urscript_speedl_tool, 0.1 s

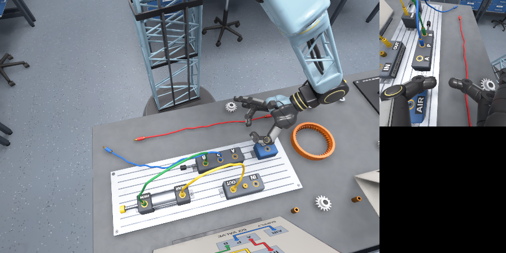R 207 692 391, -68 73 -12, -21 -4 98, 24, tips 0 -25 158, 30 124 157, 0 23 160, -30 119 162. Base. Camera 781, -1 86 51, 100 2 0

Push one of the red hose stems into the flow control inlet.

speedl(in_tool([-0.108, 0.079, -0.035, -0.09, -0.64, -0.03]), a=5)
rq_move(214)
set_thumb([0.000, 0.000, 0.000])
set_index([0.000, 0.000, 0.000])
set_middle([0.000, 0.000, 0.000])
set_ring([0.000, 0.000, 0.000])
set_base([0.000, 0.000, 0.00])
